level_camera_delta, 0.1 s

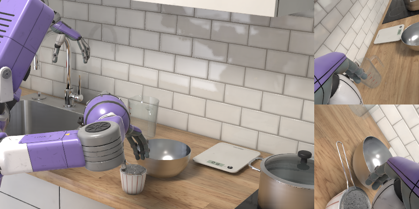R -51 631 1445, 25 96 -14, 43 2 90, 82, tips 15 -2 124, 21 95 125, 4 95 126, -12 96 122. L -293 413 1829, 0 100 0, -99 0 -14, 91, tips 15 7 124, 21 -99 126, 4 -100 125, -12 -101 122. Camera 730, 1 30 95, 100 -4 0

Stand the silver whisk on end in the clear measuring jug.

R495469503500500500502t500499500i500501500m500501500r500501500 L497537495501514500479t500487500i500512500m500512500r500512500
